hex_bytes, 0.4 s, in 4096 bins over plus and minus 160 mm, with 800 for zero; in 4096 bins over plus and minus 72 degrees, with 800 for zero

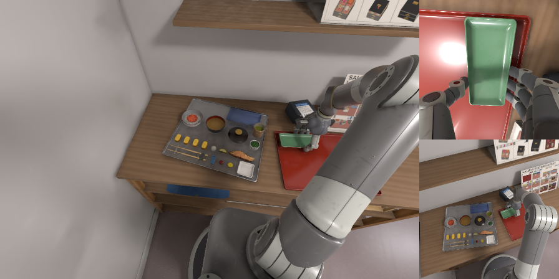R 485 722 506, 0 100 0, 7 0 100, 77, tips 0 -54 176, 30 47 178, 0 47 178, -30 47 178. Base. Camera 767, 0 82 57, 100 0 0

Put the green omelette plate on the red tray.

8108008B780080080096C800800800800800800800800800800800800800800800
